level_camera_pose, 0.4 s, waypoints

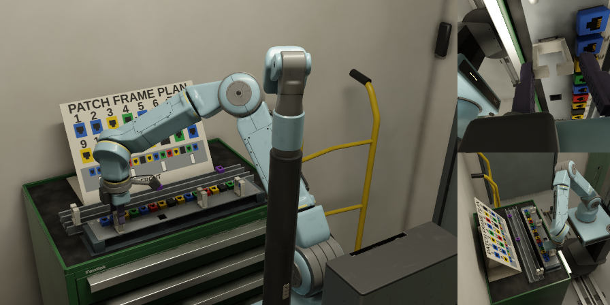R -262 799 1183, 1 100 -1, -51 1 86, 45. Base. Camera 886, 1 46 89, 100 -1 0
R435700546501600499449501586045 B500500500

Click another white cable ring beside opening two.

R435699546501600499449502586045
